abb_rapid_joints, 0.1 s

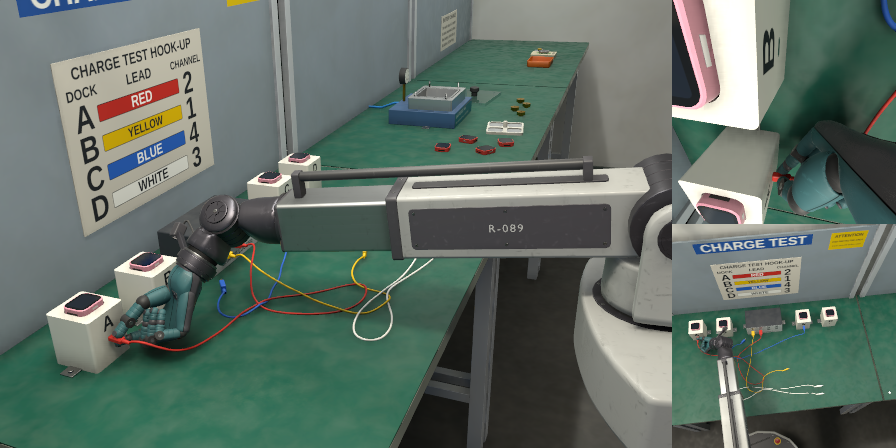R joints 7 83 150 46 -61 118, 808 51 48, 72 69 -8, -15 4 -99, 0, tips 10 47 119, 16 62 122, 6 33 71, -8 29 64, -17 31 57. Torso joints 568. Base. Camera 337 857 590, 15 -90 -40, -99 -15 -3
MoveAbsJ [7.4,83.5,149.7,45.9,-61.3,118.2], vmax, fine, tool0;
g_MoveTo 0.0;
Set_thumb [10.3,47.3,119.4];
Set_index [15.7,62.2,122.2];
Set_middle [6.2,33.4,71.1];
Set_ring [-7.6,29.1,64.1];
Set_little [-17.0,31.3,56.7];
Set_torso [567.9];
Set_base [0.0,0.0,0.0];

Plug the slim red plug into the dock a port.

MoveAbsJ [7.3,83.3,146.9,46.1,-60.7,117.9], vmax, fine, tool0;
Set_thumb [19.6,74.1,103.3];
Set_index [22.7,28.0,107.2];
Set_middle [6.7,32.5,69.9];
Set_ring [-8.2,29.5,63.2];
Set_little [-16.3,31.3,57.4];
Set_base [0.0,-0.1,0.0];
